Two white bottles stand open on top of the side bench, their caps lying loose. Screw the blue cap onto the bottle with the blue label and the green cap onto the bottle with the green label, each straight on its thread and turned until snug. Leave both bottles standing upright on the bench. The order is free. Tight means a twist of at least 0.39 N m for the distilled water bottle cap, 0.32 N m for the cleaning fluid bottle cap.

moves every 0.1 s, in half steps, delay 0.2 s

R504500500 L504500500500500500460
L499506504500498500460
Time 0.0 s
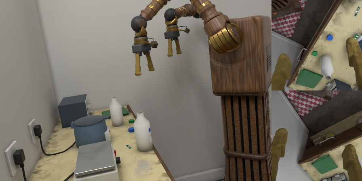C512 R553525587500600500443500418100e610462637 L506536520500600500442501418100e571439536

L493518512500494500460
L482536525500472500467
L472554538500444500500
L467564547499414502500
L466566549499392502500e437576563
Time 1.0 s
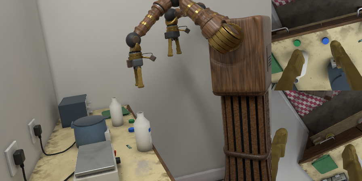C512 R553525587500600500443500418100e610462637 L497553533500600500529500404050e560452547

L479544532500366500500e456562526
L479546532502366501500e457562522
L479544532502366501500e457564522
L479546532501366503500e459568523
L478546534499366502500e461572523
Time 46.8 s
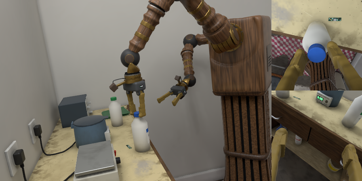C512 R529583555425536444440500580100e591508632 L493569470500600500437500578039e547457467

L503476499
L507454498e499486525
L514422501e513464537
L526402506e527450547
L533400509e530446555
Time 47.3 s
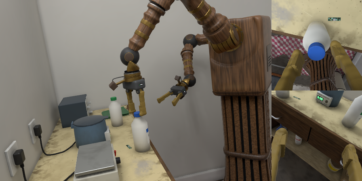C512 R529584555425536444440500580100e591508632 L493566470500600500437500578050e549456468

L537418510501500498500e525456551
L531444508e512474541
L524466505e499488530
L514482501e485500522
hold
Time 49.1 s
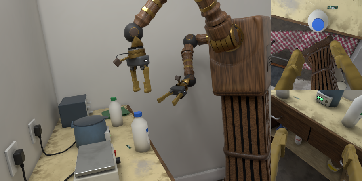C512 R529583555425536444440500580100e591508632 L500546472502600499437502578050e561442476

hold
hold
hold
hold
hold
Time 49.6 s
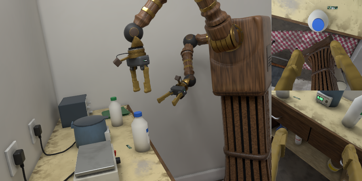C512 R529583555425536444440500580100e591508632 L500546472502600499437502578050e561442476

done
